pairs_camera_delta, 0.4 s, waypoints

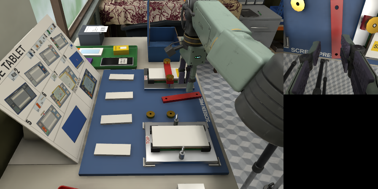R 153 -39 701, 1 77 64, -17 -63 76, 37. Camera 1333, -1 -77 -64

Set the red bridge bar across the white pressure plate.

position x=+8 y=+20 z=+37 rotation rx=+0.2 ry=-0.8 rz=-1.1
